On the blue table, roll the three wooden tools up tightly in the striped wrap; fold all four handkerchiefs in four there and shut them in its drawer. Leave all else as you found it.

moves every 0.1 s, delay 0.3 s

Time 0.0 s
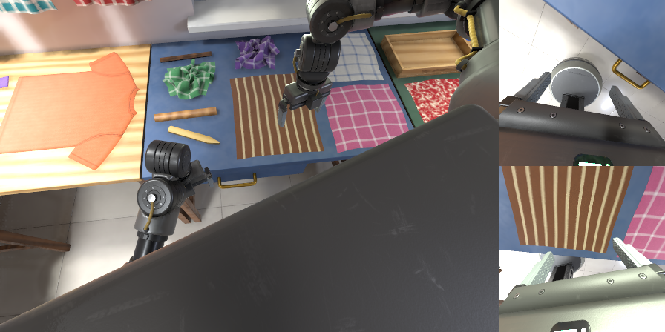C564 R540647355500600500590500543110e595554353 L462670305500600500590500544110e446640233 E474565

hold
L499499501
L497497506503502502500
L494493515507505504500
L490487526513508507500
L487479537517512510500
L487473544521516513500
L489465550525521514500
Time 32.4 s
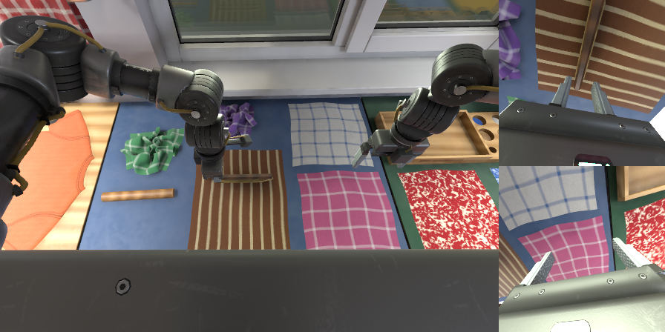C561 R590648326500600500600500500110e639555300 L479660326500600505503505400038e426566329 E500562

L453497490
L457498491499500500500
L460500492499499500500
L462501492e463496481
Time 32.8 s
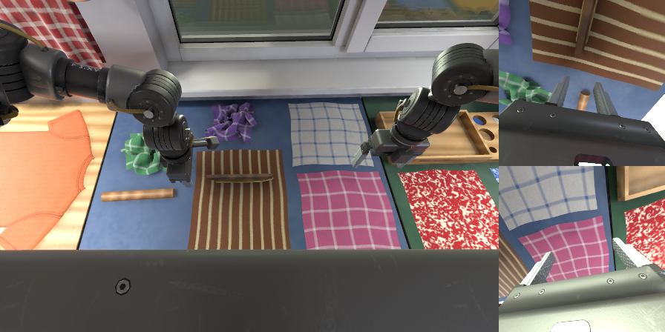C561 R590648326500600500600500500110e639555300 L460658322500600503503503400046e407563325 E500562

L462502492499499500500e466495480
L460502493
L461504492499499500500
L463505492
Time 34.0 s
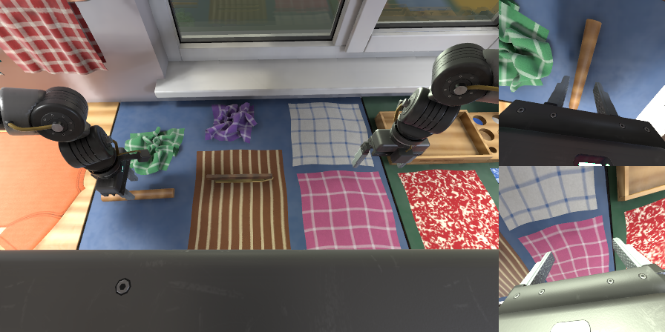C561 R590648326500600500600500500110e639555300 L421662314500600500506500400046e370562301 E500562

L500518500
L500517500
L500514500e504506502
L500509500
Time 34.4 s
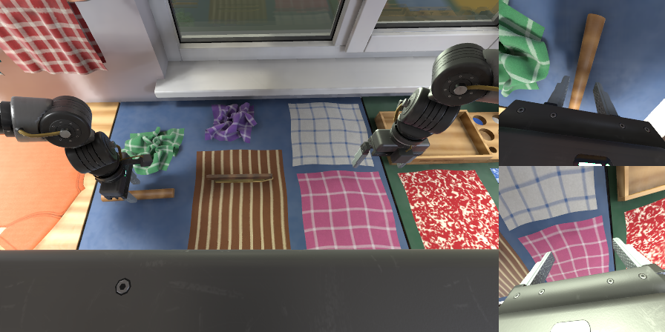C561 R590648326500600500600500500110e639555300 L421668314500600500506500400046e371565300 E500562

L501504500
hold
hold
L500500500500500500495
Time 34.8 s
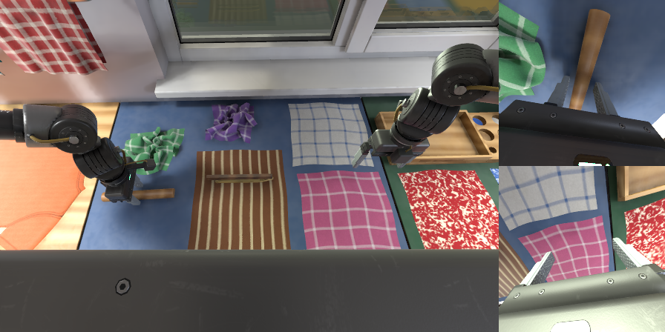C561 R590648326500600500600500500110e639555300 L421673314500600500506500400046e372569301 E500562

hold
L500500500500500500495
L500500500500500500495
L500500500500500500495
L500500500500500500495
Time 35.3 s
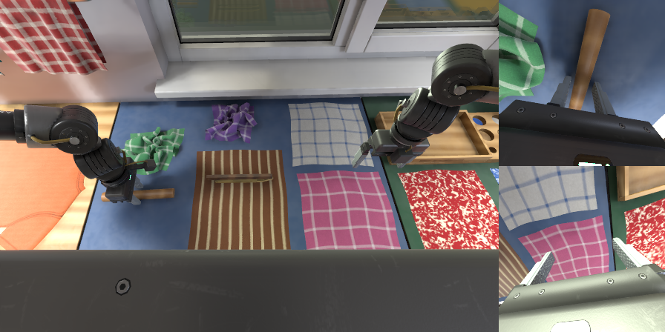C561 R590648326500600500600500500110e639555300 L421673314500600500506500400041e372569301 E500562

L500500500500500500495
L500500500500500500495
L500500499500500500495
hold
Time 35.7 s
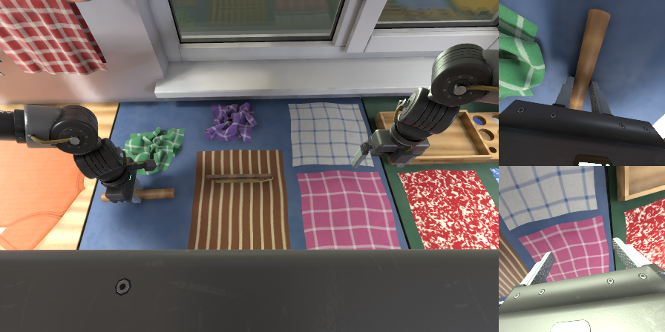C561 R590648326500600500600500500110e639555300 L421673314500600500506500400031e372569301 E500562

hold
L500499500500500500495
hold
hold
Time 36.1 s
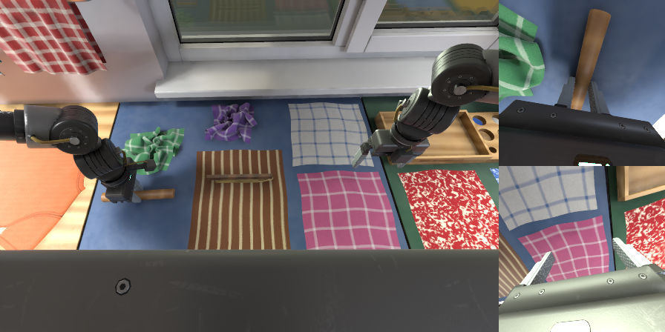C561 R590648326500600500600500500110e639555300 L421673314500600500506500400027e372569301 E500562

L500500500
L500499500
L501493500
L503485500
L505479500
L506477500
L507480499
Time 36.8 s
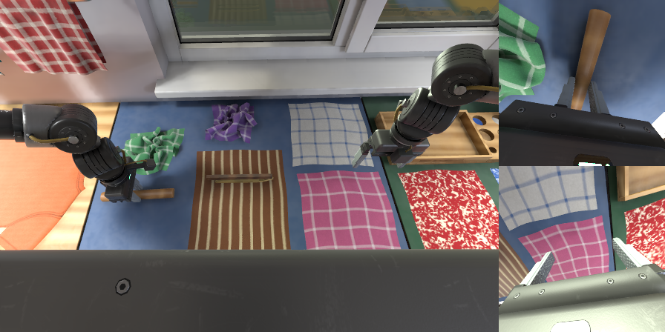C561 R590648326500600500600500500110e639555300 L421672314500600500506500400027e372568301 E500562

L509485500
L513492500
L518497501
L526500501500501500500
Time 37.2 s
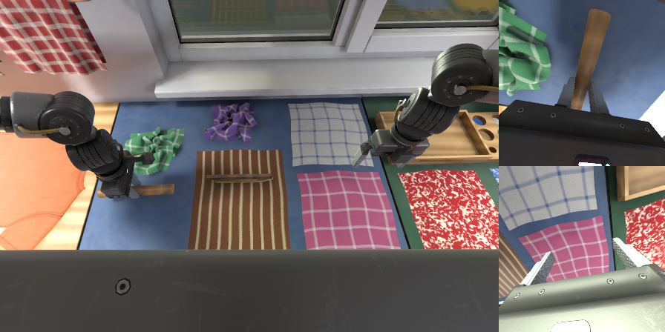C561 R590648326500600500600500500110e639555300 L424663314500600500506500400027e372564302 E500562

L533500501
L540499501e537504527
L546499502e542503529
L550499502500501500500e549504529
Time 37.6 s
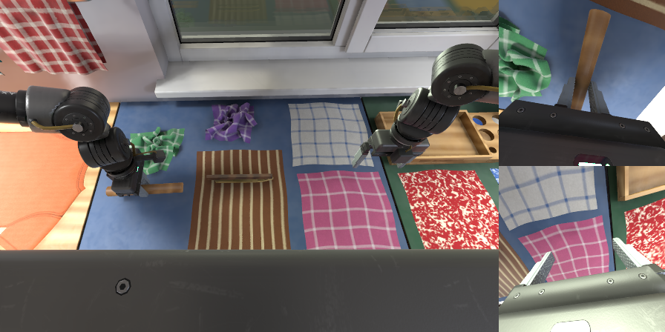C561 R590648326500600500600500500110e639555300 L432662315500600500505500400027e377564307 E500562

L552500502e551506526
L553500502500501500500e554506523
L554500502500501500500e555505520
L553499501
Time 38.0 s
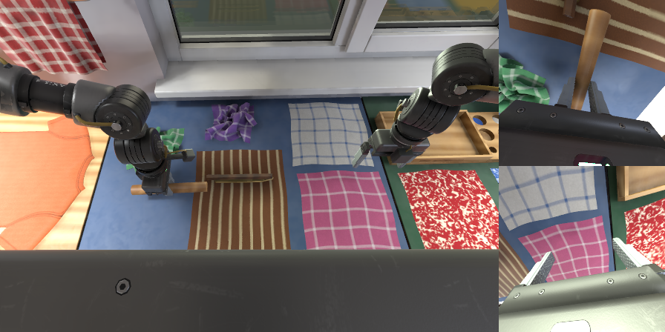C561 R590648326500600500600500500110e639555300 L450662315500600500504500400027e393565318 E500562

L551500501500501500500
L547499501e551493511
L541500501e546491508
L535499502501501499500e537492505
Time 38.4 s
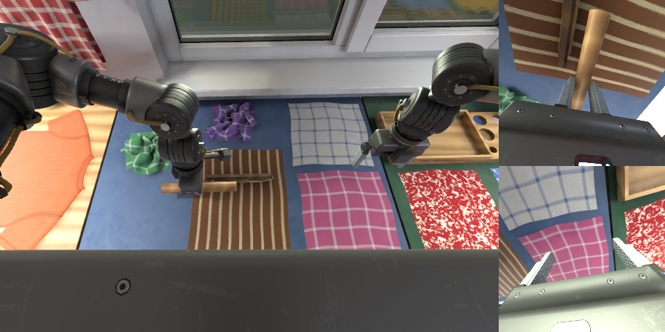C561 R590648326500600500600500500110e639555300 L471662316500600500503500400027e415567326 E500562

L528500501
L521502502
L517505502
L514509503
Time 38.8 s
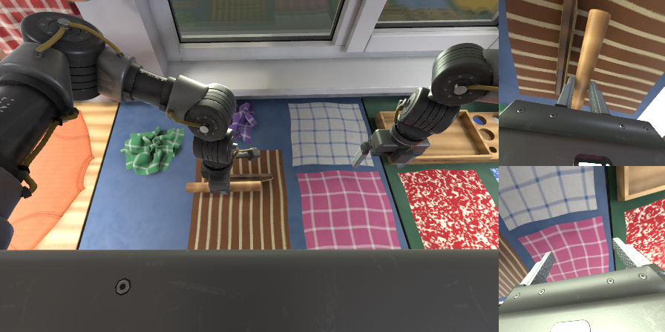C561 R590648326500600500600500500110e638555300 L487662317500600500502500400027e433566329 E500562

L513512503
L510513503
L506512503
L503510502
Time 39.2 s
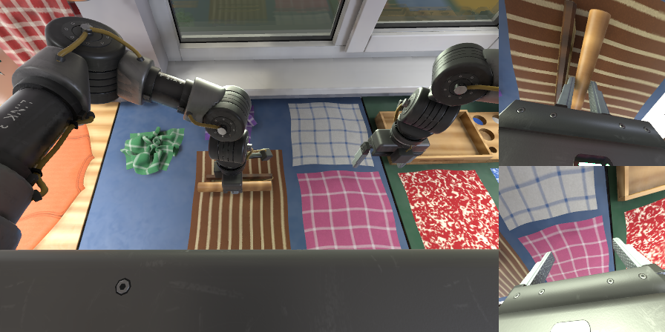C561 R590648326500600500600500500110e639555300 L494664318500600500502500400027e440567329 E500562

L501509502
L500508501
L499507501
L500505500
